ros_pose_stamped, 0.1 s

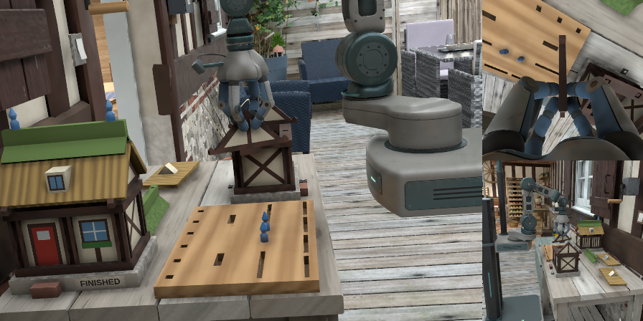R 418 -104 223, 1 -1 -100, -36 -93 1, 17, tips 0 -18 156, 18 0 156, 0 18 156, -18 0 156. Base. Camera 315 1115 460, 10 -96 -25, -99 -8 -10
pose: {position: {x: 0.4178, y: -0.1036, z: 0.2226}, orientation: {x: 0.983, y: -0.182, z: 0.004, w: 0.003}}
gripper: {position: 0.0166}
thumb: {thumb_x: 0.0000, thumb_y: -0.0177, thumb_z: 0.1559}
index: {index_x: 0.0178, index_y: 0.0000, index_z: 0.1564}
middle: {middle_x: 0.0000, middle_y: 0.0179, middle_z: 0.1562}
ring: {ring_x: -0.0178, ring_y: 0.0000, ring_z: 0.1561}
base: {forward: 0.0000, left: 0.0000, turn_left: 0.000}

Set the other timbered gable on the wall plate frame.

pose: {position: {x: 0.4099, y: -0.1433, z: 0.2385}, orientation: {x: 0.965, y: -0.263, z: 0.002, w: 0.008}}
gripper: {position: 0.0018}
thumb: {thumb_x: 0.0000, thumb_y: -0.0055, thumb_z: 0.1494}
index: {index_x: -0.0022, index_y: -0.0010, index_z: 0.1454}
middle: {middle_x: 0.0000, middle_y: -0.0008, middle_z: 0.1456}
ring: {ring_x: 0.0002, ring_y: -0.0010, ring_z: 0.1460}
base: {forward: 0.0000, left: 0.0000, turn_left: -0.001}
